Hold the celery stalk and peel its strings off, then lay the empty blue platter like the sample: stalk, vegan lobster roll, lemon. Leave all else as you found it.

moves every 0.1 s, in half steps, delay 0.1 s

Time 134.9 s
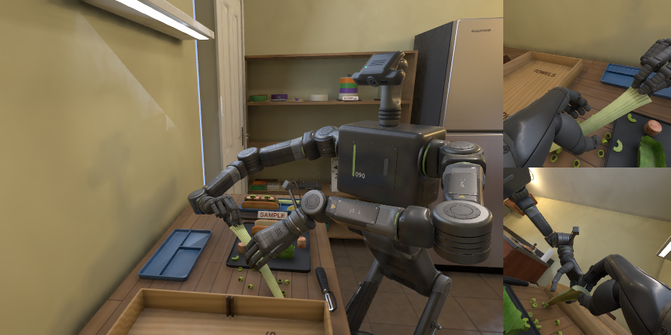C515 R483600469548550428530413460007t515532624i523555625m506555626r490543556l478542551e496576569 L500614447471584545584501554047t515484624i521422625m504422625r487422622l473420609e596569388

L501508506
hold
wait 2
Lt500494500i500505500m500505500r500505500l500505500
hold
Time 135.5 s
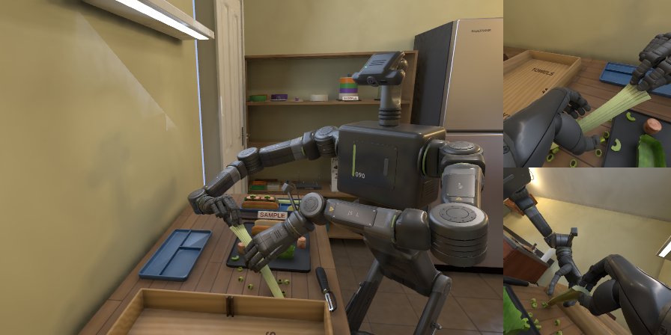C515 R483600469548550428530413460007t515532624i523555625m506555626r490543556l478542551e496576569 L500615448471584545584501554047t515484625i521422625m504422625r487422622l473420609e595570388

Lt500494500i500505500m500505500r500505500l500505500
Lt500495500i500505500m500505500r500505500l500505500
Lt500496500i500505500m500505500r500505500l500505500
Lt500496500i500505500m500505500r500505500l500505500
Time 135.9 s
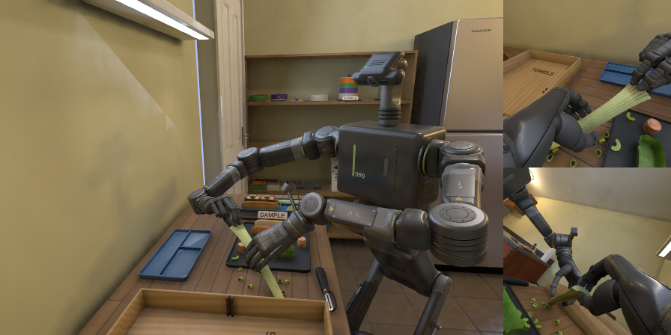C515 R483600469548550428530413460007t515532624i523555625m506555626r490543556l478542551e496576569 L500615448471584545584501554032t515476625i521429625m504429625r487430622l473428609e595570388

Lt500495500i500505500m500505500r500505500l500505500
Lt500495500i500505500m500505500r500505500l500505500
Lt500498500i500502500m500505500r500505500l500505500
Lt500496499m500500499r500504500l500504500
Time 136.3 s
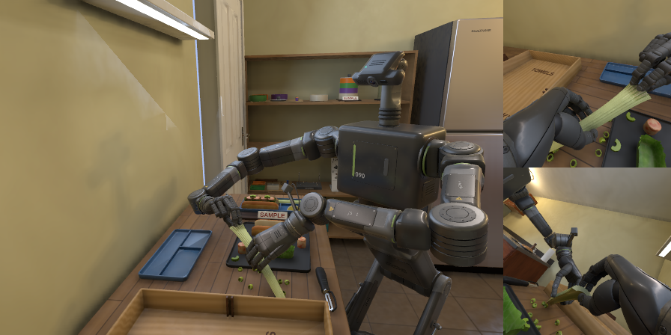C515 R483600469548550428530413460007t515532624i523555625m506555626r490543556l478542551e496576569 L499615448471584545584501554024t515473625i521434626m504434625r487435622l473433609e595570388

Lt501490497i500504499m500500499r500501500
Lt501484495i500506498m500502499r500502499
Li500507498r500503499
Lt501485496i500508498m500504499l500501500
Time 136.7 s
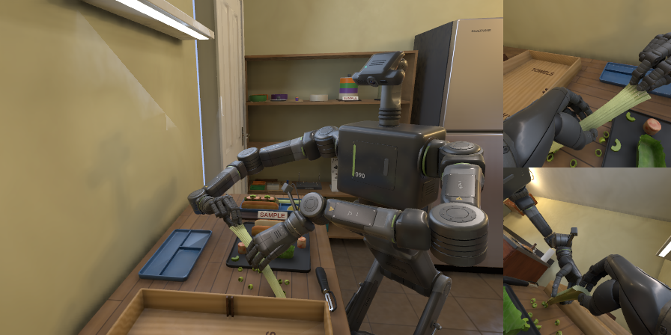C515 R483600469548550428530413460007t515532624i523555625m506555626r490543556l478542551e496576569 L500615448471584545584501554022t515472624i521435625m504434625r487436622l473437609e595570388

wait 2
Rt501506499i500497499m500498499
R502496502t500501500i500499500m500499500
Rt500499500i500501500m500501500 L502496500
R499492506t500499500i500502500m500502500
R490484520t500498500i500502500m500503500
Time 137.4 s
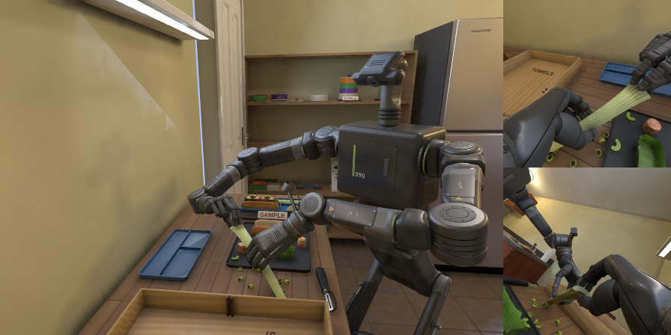C515 R483600470548550428530413460011t515530625i524557625m506556626r490543556l478542551e496576569 L499615448471584545584501554021t515471624i521435625m504435625r487436622l473438609e595570388

R478472537t500498500i500503500m500503500
R467460551t500493500i500510500m500512500r500498504l500499503
R462456558t500493499i500511500m500512499r500499503e500470522 L504494499
R475468541t500496499i500509500r500498507l501498506 L504484499
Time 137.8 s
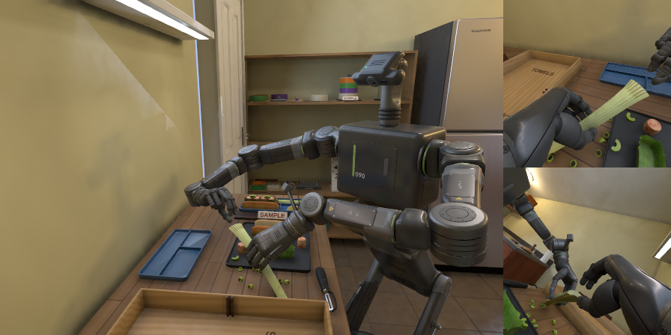C515 R477594479548550428530413460027t515524624i524566625m506567626r490542558l478541553e496572573 L499615448471584545584501554021t516471624i521435625m504435625r487437622l473438609e595569388

R491486518t500499500r500500504 L504468497e497474496
R502496502r500500504l500500503 L502442491
Rr500500502l500500502 L504420479497500496500
R502496500r500500502 L506408454493498493500t500486496r501504499
